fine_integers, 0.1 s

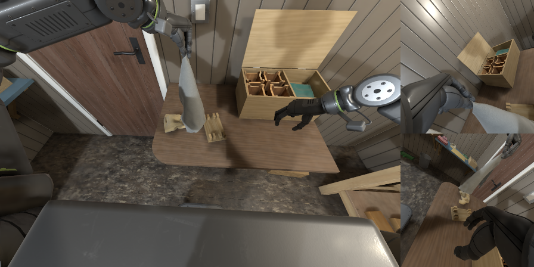R 408 -278 243, 0 0 -100, 43 90 0, 42, tips 13 12 104, 20 66 105, 6 67 105, -8 34 55, -18 33 50. L 517 63 412, 17 -12 -98, -80 56 -21, 0, tips 10 -37 105, 19 -42 106, 4 -42 107, -9 -36 47, -18 -35 43. Base. Head 3 57. Camera 123 3 613, 54 3 -84, 5 -100 0
40778,-27814,24265,-6926,-30641,2,4243,1279,1155,10449,1977,6641,10514,563,6676,10505,-837,3386,5534,-1773,3329,4975,51661,6325,41205,-13990,26898,-2861,0,1011,-3677,10512,1918,-4199,10552,419,-4205,10694,-884,-3589,4673,-1838,-3520,4251,0,0,0,513,10017

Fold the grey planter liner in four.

40777,-27647,24309,-6927,-30647,31,4217,1261,1147,10475,2042,6574,10562,487,6736,10484,-839,3386,5534,-1752,3330,4987,51658,6520,41200,-13991,26901,-2853,0,1492,-5873,9662,1655,-3065,10075,428,-3085,10034,-902,-3610,4646,-1783,-3444,4330,2,-513,-1,513,10014
